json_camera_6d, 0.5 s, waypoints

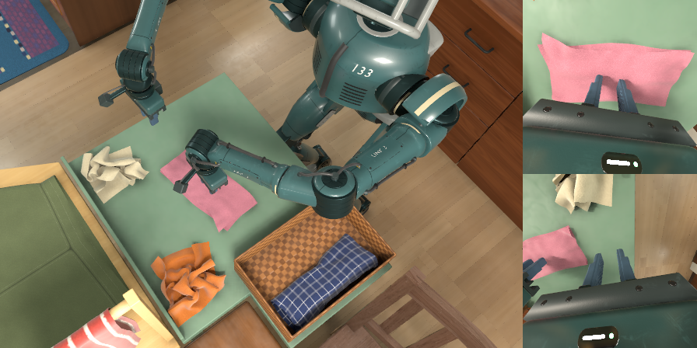R -281 -147 1272, -4 41 91, -67 -69 28, 25. L -133 26 1285, -4 41 91, -60 -74 31, 27. Base. Camera 1212, 4 -42 -91
{"right": {"position": [-0.281, -0.147, 1.272], "rotation": [-0.743, 0.597, -0.303, -0.668, -0.689, 0.281], "gripper": 0.025}, "left": {"position": [-0.133, 0.026, 1.285], "rotation": [-0.798, 0.538, -0.272, -0.602, -0.737, 0.307], "gripper": 0.027}, "base": [0.000, 0.000, 0.000]}

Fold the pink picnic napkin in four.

{"right": {"position": [-0.290, -0.157, 1.273], "rotation": [-0.797, 0.537, -0.278, -0.603, -0.736, 0.308], "gripper": 0.022}, "left": {"position": [-0.140, 0.022, 1.297], "rotation": [-0.707, 0.635, -0.311, -0.707, -0.656, 0.266], "gripper": 0.027}, "base": [0.000, 0.000, 0.000]}
